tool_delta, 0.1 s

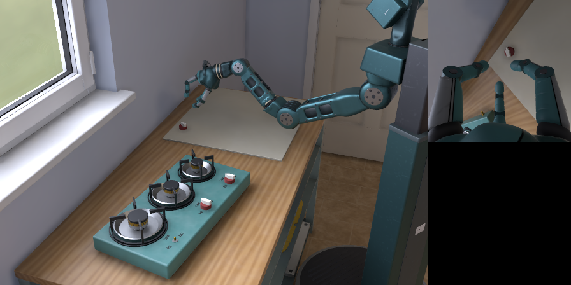R -89 851 1855, -54 83 13, 81 56 -19, 47, tips 0 -32 152, 28 16 153, -27 16 153. Base. Camera 1004, 0 49 87, 100 1 0

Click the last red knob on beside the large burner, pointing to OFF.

R500500500500500500501t500500500i500500500m500500500 B505500500
